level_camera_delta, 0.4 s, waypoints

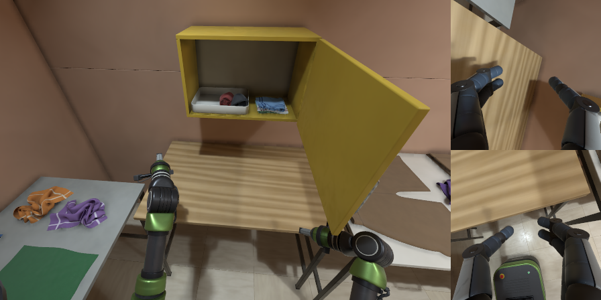R 330 701 368, 6 84 53, 96 9 -25, 39, tips 0 -29 145, 12 27 147, -12 28 146. L -259 552 553, -32 62 72, -8 -77 63, 75, tips 0 47 146, 12 -45 147, -12 -45 147. Base. Head 7 39. Camera 1576, 0 63 78, 100 0 0

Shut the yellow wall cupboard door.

R501501502500499500499t500500501i500500500m500500500 L501501502500500500501t500499500i500500500m500500500 B470499519
